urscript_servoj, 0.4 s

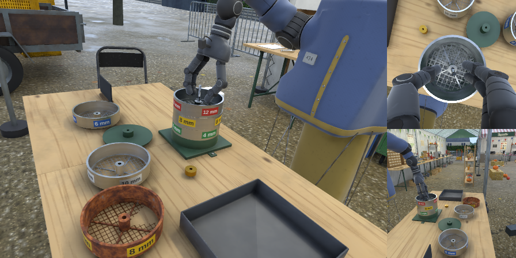R joints 128 26 -113 126 -65 7 -100, 653 -35 177, 28 6 -96, 32 -95 4, 50, tips 0 -35 176, 15 33 178, -15 41 178. Torso joints 509. Camera 1049 622 445, -45 -76 -46, -88 46 9
servoj([2.2363, 0.4585, -1.9764, 2.2074, -1.1327, 0.1304, -1.7528])
rq_move(172)
set_thumb([0.000, -0.035, 0.176])
set_index([0.015, 0.033, 0.178])
set_middle([-0.015, 0.041, 0.178])
set_torso([0.509])

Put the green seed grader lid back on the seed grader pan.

servoj([2.3169, 0.4696, -1.9481, 2.1369, -1.1686, 0.2797, -1.8052])
rq_move(176)
set_thumb([0.000, -0.036, 0.176])
set_index([0.015, 0.034, 0.177])
set_middle([-0.015, 0.035, 0.178])
